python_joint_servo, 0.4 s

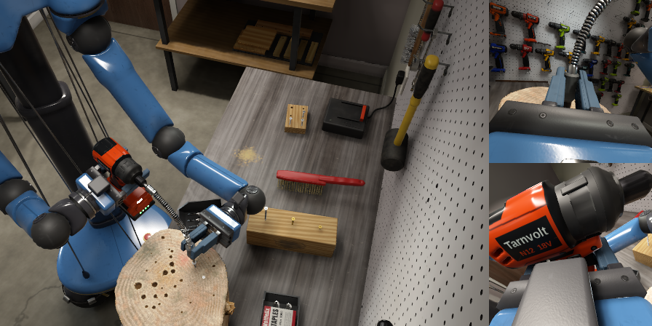R joints -23 43 84 91 -91 -33, 490 203 424, -42 91 0, 85 40 -35, 62. L joints 24 38 62 106 -87 99, 690 256 315, 41 -87 28, -91 -42 -1, 21. Torso joints 738. Base. Camera 1134 203 1214, -55 24 -80, 42 91 -2
right.servo_j([-0.406, 0.746, 1.472, 1.590, -1.592, -0.569])
right.gripper.move(0.062)
left.servo_j([0.425, 0.657, 1.081, 1.845, -1.513, 1.722])
left.gripper.move(0.021)
torso.move(0.738)
base.move(0.000, 0.000, 0.000)

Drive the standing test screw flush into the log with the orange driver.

right.servo_j([-0.407, 0.746, 1.462, 1.586, -1.596, -0.568])
right.gripper.move(0.056)
left.servo_j([0.429, 0.654, 1.064, 1.832, -1.526, 1.709])
left.gripper.move(0.000)
